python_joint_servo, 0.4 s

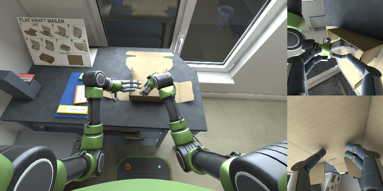R joints -18 7 103 -2 -66 -132, 566 -4 842, 9 50 -86, -95 31 8, 47, tips 0 -32 145, 12 33 146, -12 32 147. L joints -1 3 117 24 -102 -79, 508 46 940, 19 -89 -41, 21 44 -87, 61, tips 0 37 145, 12 -41 146, -12 -41 146. Torso joints 580. Base. Head 0 60. Camera 95 0 1570, 50 0 -87, 0 -100 0
right.servo_j([-0.308, 0.129, 1.800, -0.034, -1.154, -2.303])
right.gripper.move(0.047)
right.move_thumb(0.000, -0.032, 0.145)
right.move_index(0.012, 0.033, 0.146)
right.move_middle(-0.012, 0.032, 0.147)
left.servo_j([-0.018, 0.055, 2.050, 0.416, -1.772, -1.376])
left.gripper.move(0.061)
left.move_thumb(0.000, 0.037, 0.145)
left.move_index(0.012, -0.041, 0.146)
left.move_middle(-0.012, -0.041, 0.146)
torso.move(0.580)
base.move(0.000, 0.000, 0.000)
head.move(0.001, 1.047)

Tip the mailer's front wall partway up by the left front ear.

right.servo_j([-0.307, 0.131, 1.770, -0.026, -1.152, -2.309])
right.gripper.move(0.055)
right.move_thumb(0.000, -0.039, 0.147)
right.move_index(0.012, 0.034, 0.147)
right.move_middle(-0.012, 0.034, 0.147)
left.servo_j([-0.018, -0.028, 2.198, 0.423, -1.837, -1.324])
left.gripper.move(0.079)
left.move_thumb(0.000, 0.054, 0.144)
left.move_index(0.012, -0.042, 0.146)
left.move_middle(-0.012, -0.042, 0.146)
torso.move(0.579)
head.move(-0.002, 1.047)
